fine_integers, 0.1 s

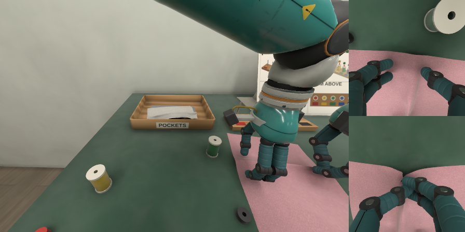R 369 -307 34, -1 1 -100, -100 3 1, 0, tips 0 1 141, 12 1 143, -12 5 145. L 380 -161 29, -2 -1 -100, 100 -7 -2, 43, tips 0 31 146, 12 -29 147, -12 -30 147. Base. Head 3 32. Camera 198 5 260, 85 5 -53, 5 -100 0
36942,-30749,3370,-21859,22542,236,0,0,149,14092,1151,80,14338,-1152,484,14532,37961,-16063,2927,-22964,-21416,327,4302,0,3059,14579,1152,-2922,14689,-1152,-2984,14696,0,0,0,541,5596

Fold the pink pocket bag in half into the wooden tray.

36937,-30756,3317,-21859,22543,241,41,0,1557,13182,1152,-1090,13732,-1152,-1058,13694,38118,-16098,2515,-23074,-21309,311,4374,0,3049,14578,1152,-2920,14686,-1151,-3054,14693,-1,-16,0,543,5596
